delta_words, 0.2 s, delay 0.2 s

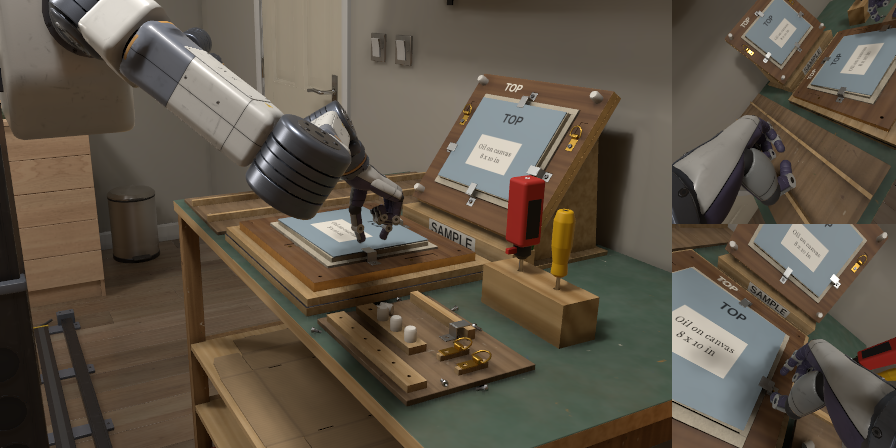R 64 394 1183, -5 100 2, 90 4 44, 17, tips 15 25 124, 15 69 125, 7 44 74, -10 40 66, -22 39 59. L -215 290 1605, 0 100 0, -100 0 -3, 5, tips 18 -33 106, 18 -61 108, 6 -43 74, -10 -40 66, -22 -39 60. Base. Camera 493, 0 30 95, 100 0 0

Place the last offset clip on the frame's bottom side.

R right 16 up 7 near 33 ccw 11 close 5t500503500i500497500m499500500r499500500l501500500 L open 1t500500500i500500500m500499500r500500500l500500500 B500500500
